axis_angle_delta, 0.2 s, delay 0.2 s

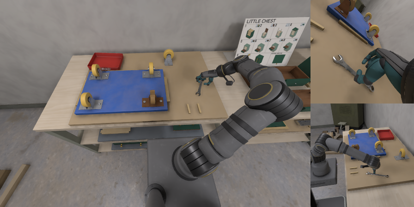R 476 -156 59, 5 10 -99, 43 90 11, 12, tips 14 22 91, 14 57 91, 6 36 62. Base. Camera 9 154 592, 54 -3 -84, -5 -100 0

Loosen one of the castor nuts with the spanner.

position: 0.2 -0.1 -3.6; rotation: 0.70 -0.07 0.71 0.7; gripper: 1.2; thumb: 0.0 0.0 0.0; index: 0.0 0.0 0.0; middle: 0.0 0.0 0.0
base: 0.0 0.0 0.0
